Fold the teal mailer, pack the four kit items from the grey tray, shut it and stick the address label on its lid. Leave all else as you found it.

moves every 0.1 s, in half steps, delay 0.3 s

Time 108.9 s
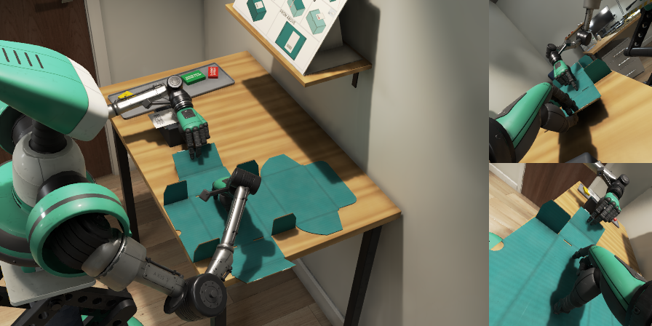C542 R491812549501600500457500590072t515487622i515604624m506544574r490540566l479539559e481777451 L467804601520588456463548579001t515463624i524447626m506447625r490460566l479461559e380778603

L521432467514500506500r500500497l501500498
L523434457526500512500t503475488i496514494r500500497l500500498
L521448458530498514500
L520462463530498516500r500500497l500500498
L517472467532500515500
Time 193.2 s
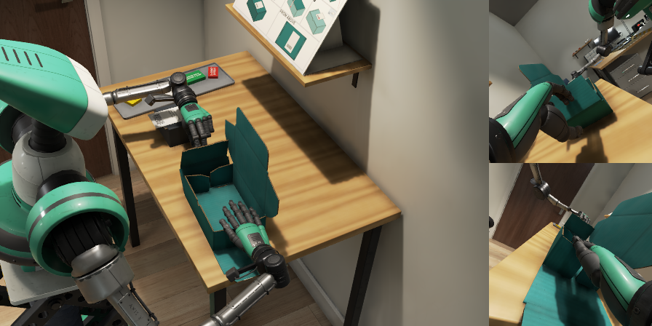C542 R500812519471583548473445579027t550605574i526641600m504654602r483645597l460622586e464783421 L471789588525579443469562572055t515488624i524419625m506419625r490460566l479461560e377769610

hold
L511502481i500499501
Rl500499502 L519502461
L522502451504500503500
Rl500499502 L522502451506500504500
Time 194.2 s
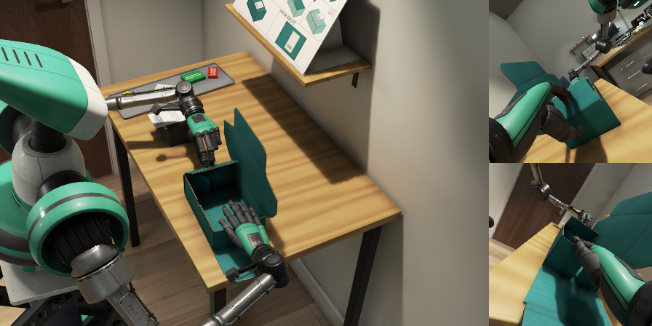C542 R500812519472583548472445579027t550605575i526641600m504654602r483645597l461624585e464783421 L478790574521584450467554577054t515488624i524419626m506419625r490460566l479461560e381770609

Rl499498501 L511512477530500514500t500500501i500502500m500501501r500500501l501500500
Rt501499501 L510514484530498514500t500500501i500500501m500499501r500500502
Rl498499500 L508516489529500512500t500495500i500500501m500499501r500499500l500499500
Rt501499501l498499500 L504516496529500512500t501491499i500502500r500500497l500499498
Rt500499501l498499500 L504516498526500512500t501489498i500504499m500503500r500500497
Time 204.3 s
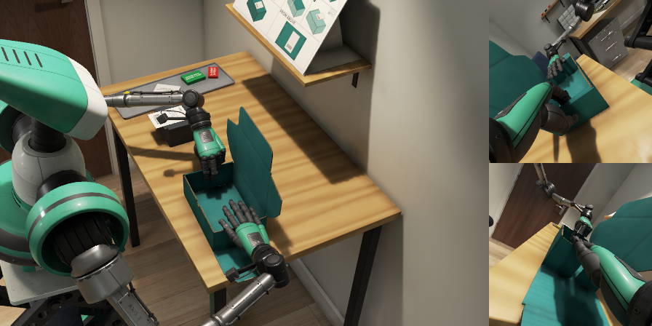C542 R500812519473583549472445578027t551605575i526641600m504654602r483645597l460623585e464783420 L478800572509598482462520591004t516464624i523444624m505444623r490455557l478458551e386765611

Rl500497502 L503502501504498504500
Rt500499501l500497502 L504504498519498511500
Rl499498500 L504506496530498514500
Rl499499499 L505510493532498515500t503470485m500512493
Rl499500499 L506512495526500512500
Rt500500501l499500498 L505516497513500507500
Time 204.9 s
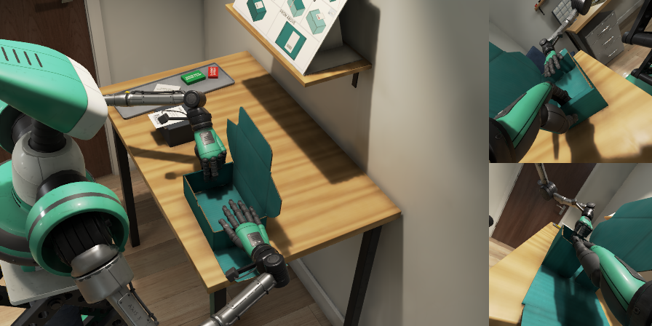C542 R500812519473583549472445578027t551605575i526641600m504654602r483645597l460623585e464783420 L478801572503600495461506592003t516463623i522444624m505444623r490456555l478458551e390763611

Rl499500498 L503518501t503469485i499510496m499510495
Ri500499500l499500497 L503516501
Rt501499501l500500498
Rt499499502l500501497
Rt500498503i501505494l500500499
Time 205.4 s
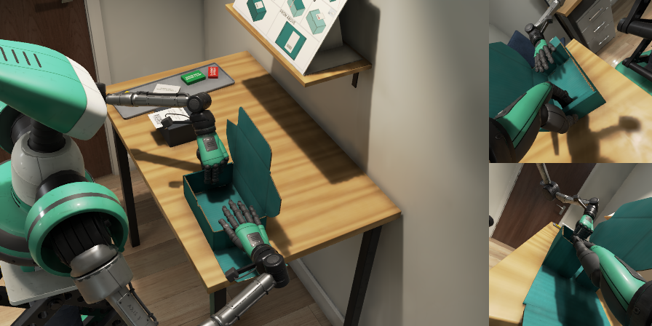C542 R500812519472583548472445579026t550606573i526640601m504654602r483645597l459626582e464783421 L478802572498600506461493592003t516463624i523445623m506445621r490456556l478458551e393762611

Rt499498504l500499501 Lt502471486i498508497m500508496
Rl501498503 L503520501t501477490i499505498m500505498
L503524501t501481492i499503499m500504499
Rt499498505l501499502 L503528501t501483494i499502499m499501501
Ri500503496l500498502 L502532499t501485495
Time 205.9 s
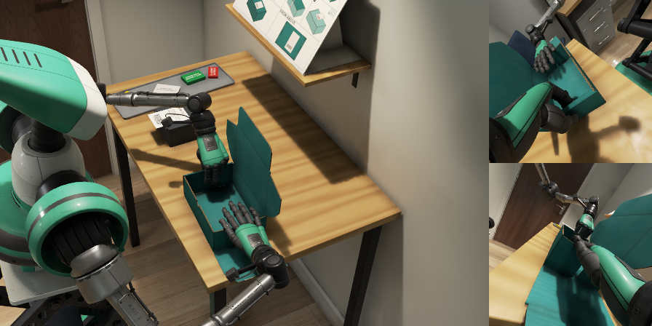C542 R499813519470583547474445579025t549607572i527640601m504654602r483645597l459625581e464783421 L478802572498600506461493592003t516463624i523445623m507445621r490456556l478458551e393762611

Rt499497505l500498502 L502534499t501486496i500501500m500501501
Rt501496506l500499502 L501538502t500487496
Rl500499502 Lm500499500
Rt503496506 Lt500487496
Rt502496505l500499502 Li500499500
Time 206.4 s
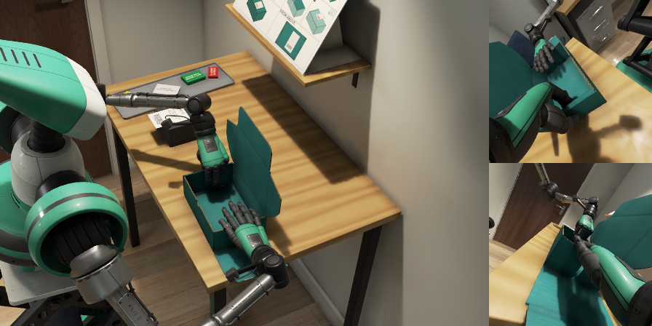C542 R499812519470583548473445579026t549606573i526640601m504654602r483645597l460623583e464783421 L479803572499600507461493592006t516466624i523445623m506445623r490457553l478458551e393763611

Rt502496505
Rl500500501 Lt500487496
Rl501499502
Rt503496504l501498503 Li500501500
L499534503t500488496
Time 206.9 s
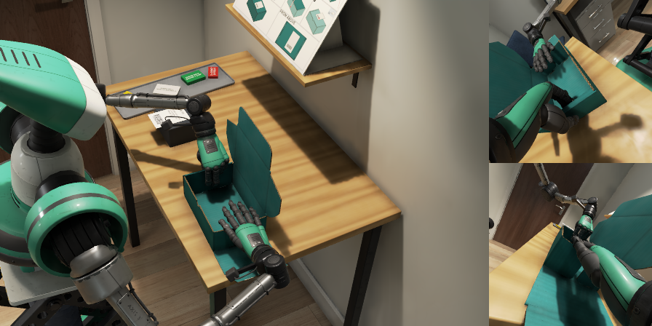C542 R499812519470583548474445579027t551605575i526640601m504654602r483645597l460624584e464783421 L479803572500600508461492592008t516466624i523443624m506443623r490457553l478458551e393763611

L499538503
Rt502497503 L497540504r499500503
Rt502498503l499498502 L497542504
Rt502498503 L497544504
Rt501498502l499498502
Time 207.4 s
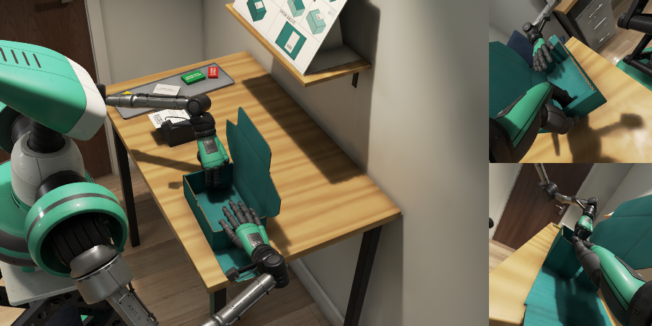C542 R499812519471583548473445579028t550605575i526641601m504654602r483645597l461624584e464783421 L479804572500600508461492592008t516467624i523444624m506443623r490457552l478458551e393763611

Rt501498502l500498502
L496542506
Rt502498502
Rt501498503l500498502
Rt501499503
Rl500498502
Rl499499501
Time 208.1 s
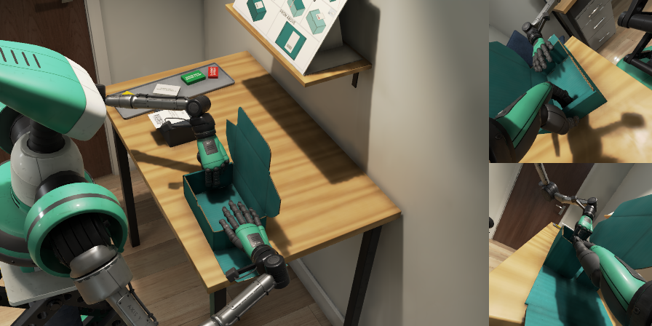C542 R499812518471583548473445579027t549606574i526641601m504654602r483645597l460622586e464783421 L479804571501600509461492592009t516468624i523444624m506444623r490457552l477458551e393763611

Rt498498503
Rt502497503l500500501 L496536506t501478493i499504499m500504499r500500505l501501501
Rt502497503 L496526506t503467486i498510496m500509496e496500502
Rt504496503 L496516506t503464483i498511495m499510495
L497508504t503464483i498512495m499510495
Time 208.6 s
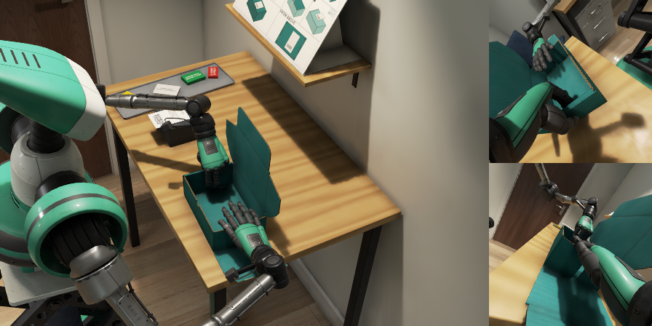C542 R499812518471583548473445579026t549606574i526641601m504654602r483645597l460622586e464783421 L479804571501600509461492592009t516468624i523444624m506444623r490457552l477458551e393763611

Rl500498502 L499498503493498504500
Rt503497504 L500490500489498501500r500500503l500499499
Rt504497504l499498503 L500486500484498499500t504466483m500509495
Rt502498504 L499488503481498498500
Rt499498503 L500494504478498496500
